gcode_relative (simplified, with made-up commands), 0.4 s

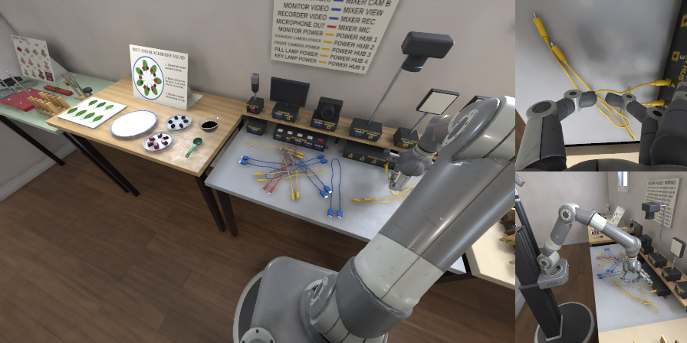R 591 -254 72, 0 0 -100, 98 -22 1, 13, tips 0 -19 158, 30 125 157, 0 17 160, -30 124 158. Base. Head 16 52. Camera 13 177 701, 59 17 -79, 28 -96 0

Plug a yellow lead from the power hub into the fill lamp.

G91 G1 X-23.1 Y30.3 Z0.2 A-0.1 B-0.1 C-43.1 S12.6
